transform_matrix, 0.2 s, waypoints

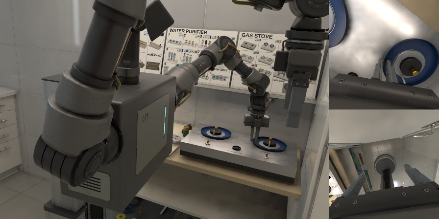R 450 -76 479, 0 0 -100, 0 -100 0, 110. L 387 683 110, 2 0 -100, 98 22 2, 11. Base. Camera 393 -643 631, -32 90 -30, 93 36 5
right matrix: 1.000 0.000 0.000 0.450 0.000 -1.000 -0.001 -0.076 0.000 0.001 -1.000 0.479; gripper: 0.110
left matrix: -0.216 0.976 0.017 0.387 0.976 0.216 -0.001 0.683 -0.004 0.017 -1.000 0.110; gripper: 0.011
base: 0.000 0.000 0.000

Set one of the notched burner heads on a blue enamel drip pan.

right matrix: 1.000 0.000 0.001 0.450 0.000 -1.000 0.000 -0.076 0.001 0.000 -1.000 0.479
left matrix: -0.216 0.976 0.019 0.378 0.976 0.216 0.001 0.680 -0.003 0.018 -1.000 0.150
base: 0.001 0.000 0.000
